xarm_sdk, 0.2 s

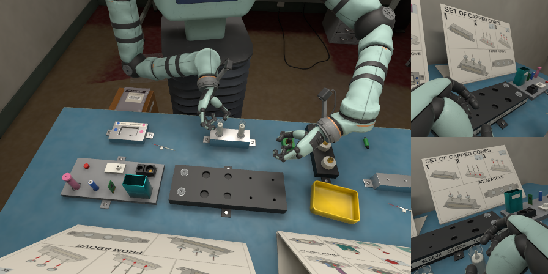R 393 -2 83, 66 50 -56, 61 -79 1, 21, tips 14 16 91, 14 63 92, 5 36 62. L 497 120 107, -42 -71 -56, -86 50 1, 16, tips 14 -19 90, 14 -59 92, 5 -36 62. Camera 818 -95 618, -59 7 -81, 12 99 -1
right.set_servo_cartesian([392.9, -2.5, 83.0, 179.2, -56.3, 38.1])
right.set_gripper_position(222)
right.move_thumb(13.6, 15.9, 90.8)
right.move_index(14.0, 62.7, 91.6)
right.move_middle(5.4, 36.3, 62.0)
left.set_servo_cartesian([497.4, 119.5, 106.6, 179.4, -55.8, -119.8])
left.set_gripper_position(167)
left.move_thumb(14.0, -19.4, 90.4)
left.move_index(14.0, -59.3, 91.7)
left.move_middle(5.5, -36.4, 62.1)

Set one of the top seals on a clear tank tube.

right.set_servo_cartesian([393.6, -14.1, 99.2, 178.4, -54.0, 39.3])
right.set_gripper_position(219)
right.move_thumb(13.6, 15.1, 91.0)
right.move_index(14.0, 61.7, 91.6)
right.move_middle(5.4, 36.4, 61.7)
left.set_servo_cartesian([497.3, 119.4, 106.7, 179.4, -55.8, -119.8])
left.set_gripper_position(170)
left.move_thumb(14.1, -19.1, 90.4)
left.move_index(14.0, -59.3, 91.6)
left.move_middle(5.5, -36.4, 62.2)
